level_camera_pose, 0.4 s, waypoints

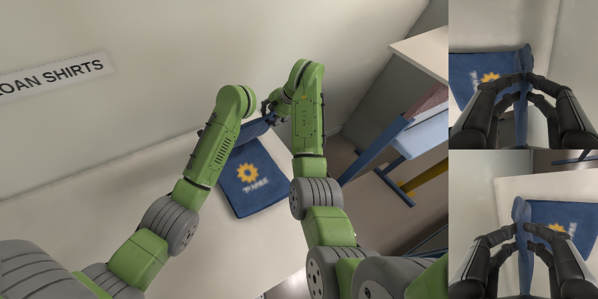R 169 591 552, -17 93 33, 43 37 -83, 2, tips 18 -11 145, 18 7 143, -18 10 144, -18 -10 145. L -15 591 456, -17 93 32, -43 -36 83, 0, tips 19 10 145, 18 -6 144, -18 -8 144, -18 9 145. Base. Head 0 56. Camera 873, 0 83 56, 100 0 0
R542648388483593533543537417002t500500500i500500500m500500500r500500500 L496648364483593532457464583000t500500500i500500500m500500500r500500500 B500500500 E500500

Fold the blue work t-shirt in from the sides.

R546655381484594529543533416000t501522489i500473484m500470482r500532480 L500655357485594529457467584000t499478488i500528482m500529481r500469482 E499500
